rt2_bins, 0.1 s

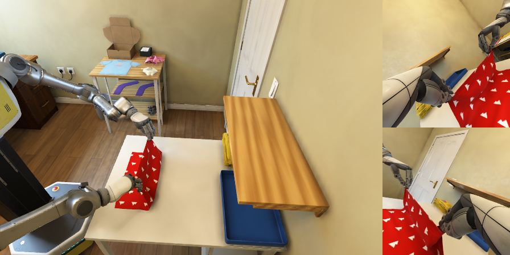R 734 -163 927, 34 45 -82, 70 46 54, 0, tips 18 48 133, 26 55 136, 6 52 136, -11 47 129. L 734 135 930, 46 -31 -83, -69 47 -55, 0, tips 19 -54 133, 28 -62 138, 8 -55 138, -11 -52 131. Base. Camera 960 -654 1697, 0 76 -65, 100 4 4

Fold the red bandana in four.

0 120 129 124 129 127 128 255 128 128 128 128 128 128 128 128 128 128 128 128 120 128 124 128 127 128 255 128 128 128 128 128 128 128 128 128 128 128 128 128 128 128
